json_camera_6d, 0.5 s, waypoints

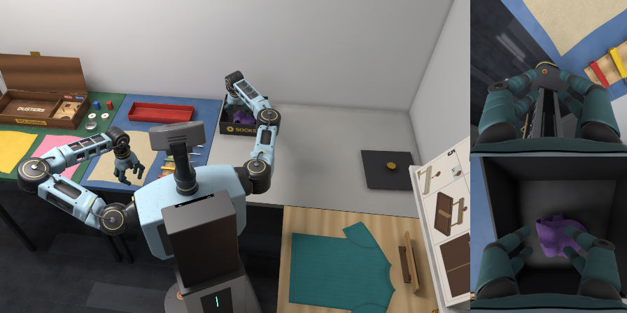R 13 -223 1846, 6 49 87, 99 8 -12, 48, tips 18 -33 131, 19 32 131, -19 33 131, -19 -34 131. L -414 82 1529, 4 68 74, 76 -49 42, 30, tips 19 23 131, 19 -23 131, -19 -23 131, -19 23 131. Base. Camera 1279, -3 -68 -74
{"right": {"position": [0.013, -0.223, 1.846], "rotation": [0.130, -0.866, 0.482, 0.989, 0.083, -0.118], "gripper": 0.048, "thumb": [0.018, -0.033, 0.131], "index": [0.019, 0.032, 0.131], "middle": [-0.019, 0.033, 0.131], "ring": [-0.019, -0.034, 0.131]}, "left": {"position": [-0.414, 0.082, 1.529], "rotation": [-0.646, -0.546, 0.534, 0.763, -0.494, 0.417], "gripper": 0.030, "thumb": [0.019, 0.023, 0.131], "index": [0.019, -0.023, 0.131], "middle": [-0.019, -0.023, 0.131], "ring": [-0.019, 0.023, 0.131]}, "base": [0.000, 0.000, 0.000]}

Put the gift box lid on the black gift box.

{"right": {"position": [0.010, -0.278, 1.786], "rotation": [0.131, -0.865, 0.484, 0.989, 0.084, -0.119], "gripper": 0.047, "thumb": [0.018, -0.032, 0.131], "index": [0.019, 0.031, 0.131], "middle": [-0.019, 0.032, 0.131], "ring": [-0.019, -0.031, 0.131]}, "left": {"position": [-0.414, 0.082, 1.529], "rotation": [-0.646, -0.546, 0.534, 0.763, -0.495, 0.416], "gripper": 0.030, "thumb": [0.019, 0.023, 0.131], "index": [0.019, -0.023, 0.131], "middle": [-0.019, -0.023, 0.131], "ring": [-0.019, 0.024, 0.131]}, "base": [0.000, 0.000, 0.000]}
